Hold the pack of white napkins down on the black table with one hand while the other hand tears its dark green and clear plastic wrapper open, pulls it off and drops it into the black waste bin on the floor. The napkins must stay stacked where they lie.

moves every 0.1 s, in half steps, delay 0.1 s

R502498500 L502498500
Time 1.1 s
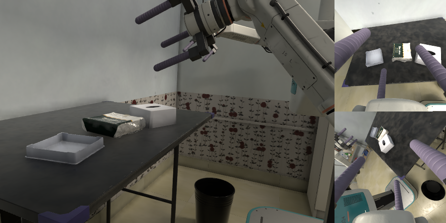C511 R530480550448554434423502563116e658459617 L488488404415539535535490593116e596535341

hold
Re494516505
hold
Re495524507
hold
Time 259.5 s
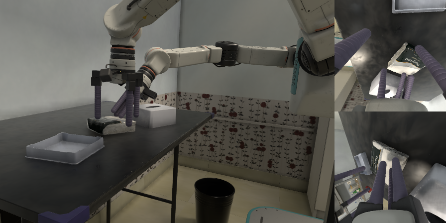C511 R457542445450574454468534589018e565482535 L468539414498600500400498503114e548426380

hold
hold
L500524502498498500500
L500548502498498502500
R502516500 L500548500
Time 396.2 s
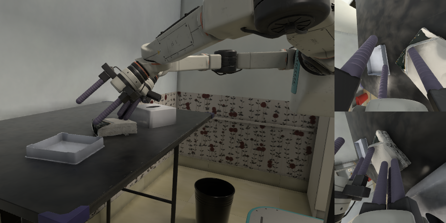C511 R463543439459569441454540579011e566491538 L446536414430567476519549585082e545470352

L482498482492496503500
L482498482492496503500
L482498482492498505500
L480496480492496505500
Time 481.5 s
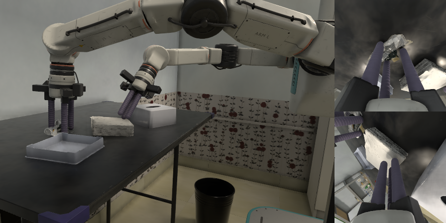C511 R465542438464577448483550585013e565484533 L423551422497600500545502589044e519466400

hold
hold
hold
L500504502500500502490
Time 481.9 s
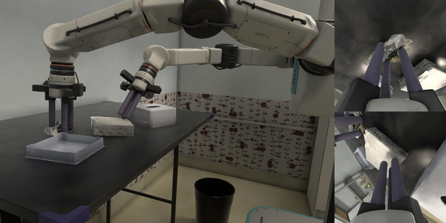C511 R465542438464577448483550585013e565484533 L423551422496600500544502590042e519465400

hold
L500504500500500502497
hold
hold
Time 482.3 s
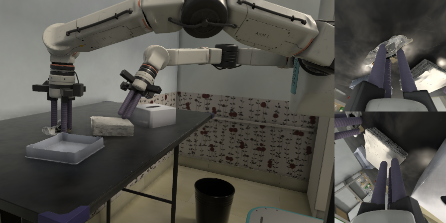C511 R465542438464577448483550585013e565484533 L423551422496600500544502590030e519465400

hold
L500504502500500502490
L500504502500500502490
L500504502500500500496
hold
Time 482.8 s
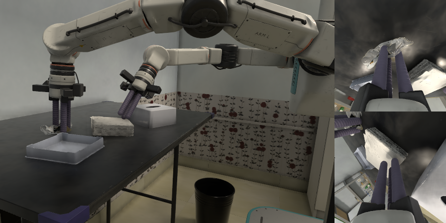C511 R465542438464577448483550585013e565484533 L423551422496600500544502590017e519465400

hold
L500504502500500502500
hold
hold
L500504500500500500492
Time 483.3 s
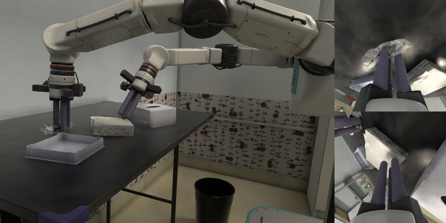C511 R465542438464577448483550585013e565484533 L423551422496600500544502590017e519465400

L500504500500500500492
L500504500500500502492
L502504502500500502492
L504504502500500500495
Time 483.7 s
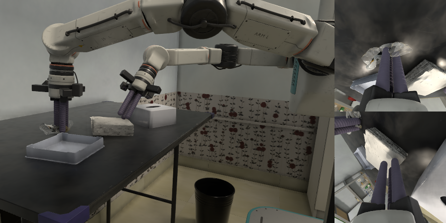C511 R465542438464577448483550585013e565484533 L423551422495600500545502589010e519465400

L504504502500500500495
L504504502500500500495
hold
hold
hold
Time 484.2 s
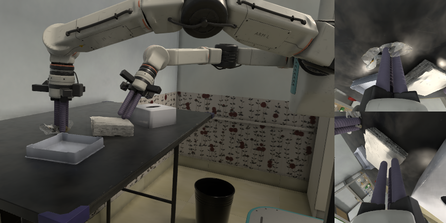C511 R465542438464577448483550585013e565484533 L423551422495600500545502589009e519465400

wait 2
L504496502
L504488502
L504478500500500504500
L504468500499500508500e509474491
L504458498499502512500
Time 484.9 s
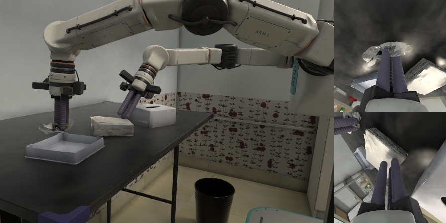C511 R465542438464577448483550585013e565484533 L423548422493600500545504589009e521461397

L504452498498504516500
L505446493498506522500
L507442493499508526500
L511442493501510526500
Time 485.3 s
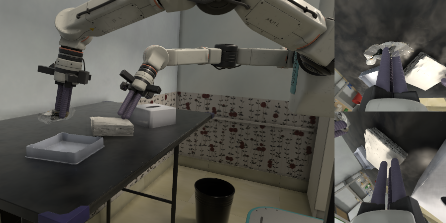C511 R465542438464577448483550585013e565484533 L423536421476597499548512587009e528451386

L511450493500512524500
L508470497502508516500
L504490500
hold
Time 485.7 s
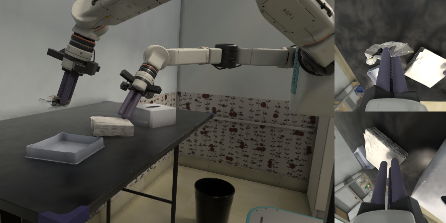C511 R465542438464577448483550585013e565484533 L425530420465594502551517585009e534447377

hold
hold
L494472484509506505500
L487448471519510510500
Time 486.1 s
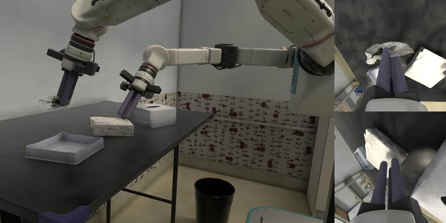C511 R465542439464577448483550585013e565484533 L424528419464593504552516584009e535448375

L486442465525512511500
L489444471525512511500
L493448475525512511500
L496450478525512511500
